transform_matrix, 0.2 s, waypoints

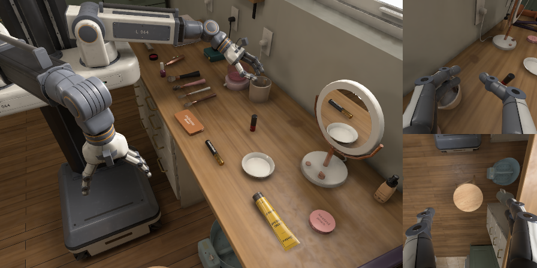R 615 107 958, 0 0 -100, 0 100 0, 126, tips 0 -75 146, 12 74 147, -12 74 147. L 304 705 919, 66 52 -55, 60 -80 -4, 33, tips 0 26 145, 12 -25 147, -12 -25 146. Camera 1086 130 1510, -66 29 -69, 41 91 -2
right matrix: -1.000 0.000 -0.001 0.615 0.000 1.000 -0.002 0.107 0.001 -0.002 -1.000 0.958; gripper: 0.126; thumb: 0.000 -0.075 0.146; index: 0.012 0.074 0.147; middle: -0.012 0.074 0.147
left matrix: 0.458 0.600 0.656 0.304 0.299 -0.798 0.522 0.705 0.837 -0.043 -0.545 0.919; gripper: 0.033; thumb: 0.000 0.026 0.145; index: 0.012 -0.025 0.147; middle: -0.012 -0.025 0.146

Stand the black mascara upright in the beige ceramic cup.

right matrix: -1.000 0.000 -0.001 0.615 0.000 1.000 -0.001 0.106 0.001 -0.001 -1.000 0.957
left matrix: 0.597 0.521 0.610 0.332 0.317 -0.852 0.417 0.673 0.737 -0.055 -0.674 0.913
